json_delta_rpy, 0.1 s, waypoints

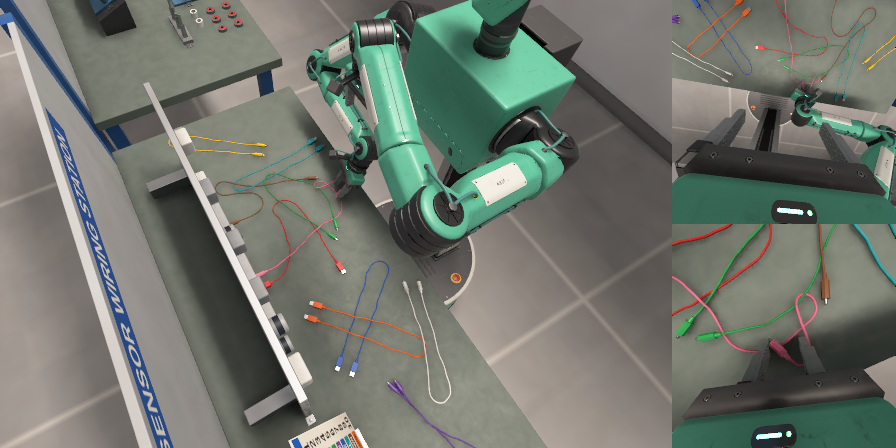R 323 -163 30, 40 -11 -91, -29 -96 -1, 44. L 344 -50 492, 0 0 -100, 0 -100 0, 110. Base. Camera 754 497 1216, -26 -40 -88, -87 49 3

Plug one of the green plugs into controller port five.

{"right": {"position": {"x": -6.9, "y": 1.5, "z": 27.3}, "rotation": {"roll": -0.1, "pitch": 0.0, "yaw": 0.0}}, "left": {"position": {"x": -0.1, "y": 1.1, "z": 0.1}, "rotation": {"roll": -0.1, "pitch": -0.1, "yaw": 0.0}}, "base": {"forward": 0.0, "left": 0.2, "turn_left": 0.0}}
